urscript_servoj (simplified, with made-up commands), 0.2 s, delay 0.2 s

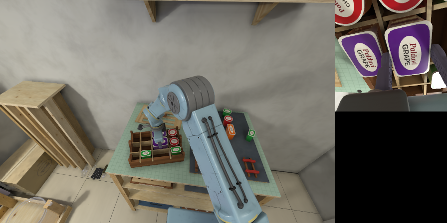R joints -34 45 3 97 -24 47 108, 501 306 93, 2 -9 -100, -96 -27 0, 52. Torso joints 546. Camera 22 196 739, 73 10 -68, 13 -99 0
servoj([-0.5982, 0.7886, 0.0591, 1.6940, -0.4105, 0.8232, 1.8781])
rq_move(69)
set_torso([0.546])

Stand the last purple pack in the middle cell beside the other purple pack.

servoj([-0.5999, 0.8027, 0.0568, 1.6948, -0.4059, 0.8061, 1.8844])
rq_move(83)
